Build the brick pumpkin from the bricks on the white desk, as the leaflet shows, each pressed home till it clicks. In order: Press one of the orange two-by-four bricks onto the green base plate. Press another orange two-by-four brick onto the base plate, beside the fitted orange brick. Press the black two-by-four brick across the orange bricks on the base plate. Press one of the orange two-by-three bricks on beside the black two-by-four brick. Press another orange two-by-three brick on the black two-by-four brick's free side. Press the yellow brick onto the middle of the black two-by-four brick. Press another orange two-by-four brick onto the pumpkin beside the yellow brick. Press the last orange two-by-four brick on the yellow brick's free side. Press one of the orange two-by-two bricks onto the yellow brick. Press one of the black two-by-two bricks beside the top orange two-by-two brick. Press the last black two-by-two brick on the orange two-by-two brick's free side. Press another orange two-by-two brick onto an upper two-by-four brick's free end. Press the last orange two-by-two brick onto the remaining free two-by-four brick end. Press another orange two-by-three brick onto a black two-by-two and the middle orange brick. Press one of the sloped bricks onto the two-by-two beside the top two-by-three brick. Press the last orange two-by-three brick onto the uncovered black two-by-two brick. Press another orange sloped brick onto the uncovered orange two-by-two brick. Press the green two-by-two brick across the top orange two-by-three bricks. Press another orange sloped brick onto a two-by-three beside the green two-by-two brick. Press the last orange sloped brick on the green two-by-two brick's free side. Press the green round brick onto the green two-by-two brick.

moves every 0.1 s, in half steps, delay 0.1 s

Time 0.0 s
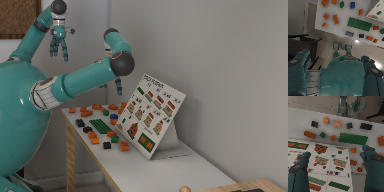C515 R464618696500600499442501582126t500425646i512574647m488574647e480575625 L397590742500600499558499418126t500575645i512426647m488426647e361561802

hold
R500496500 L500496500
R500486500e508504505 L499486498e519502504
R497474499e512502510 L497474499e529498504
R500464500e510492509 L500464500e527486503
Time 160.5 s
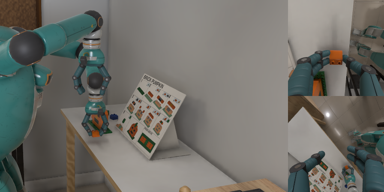C515 R455593588500600500402500520056t500463646i512536647m488536647e419548524 L450660675501600500407501464027t500523645i512478646m488479646e427583744

L503432570501496502500
L505436573501496502500
L504442578
L506454583500496500500
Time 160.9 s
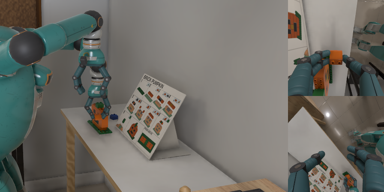C515 R455593588500600500402500520056t500463646i512536647m488536647e419548524 L451645690500600500408501461027t500523645i512478646m488479646e421573756

L507464585500496500500
L504476578501496502500
L504484565501496502500
L503492546
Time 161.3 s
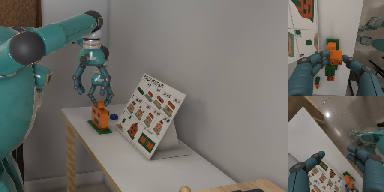C515 R455593588500600500402500520056t500463646i512536647m488536647e419548524 L452637707500600500409500459027t500523645i512478646m488479646e410566768

L502498527e483488513
L501500513
L501500504
hold
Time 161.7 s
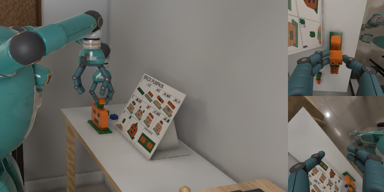C515 R455593588500600500402500520056t500463646i512536647m488536647e419548524 L453636714500600500409500458027t500523645i512478646m488479646e406564771

hold
L502508499499504498500t500494498i500505499m500505499
L502516499499506496500t500498500i500502500m500502500
L500524500499506496500t500499500i500501500m500501500
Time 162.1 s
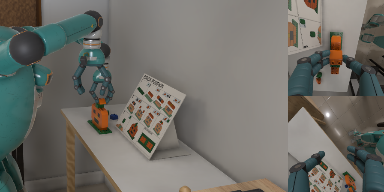C515 R455593588500600500402500520056t500463646i512536647m488536647e419548524 L453636715500600500409501459027t500523645i512478646m488479646e406565771

L499526503t500499500i500501500m500501500
L499520503
L501514502
L500510500
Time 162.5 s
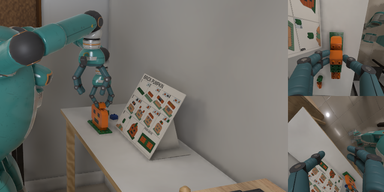C515 R455593588500600500402500520056t500463646i512536647m488536647e419548524 L453641715502600500408502461029t500524646i512477647m488478647e405567772

L500508500
Li500502499m500502499
L500504500t500498499
hold
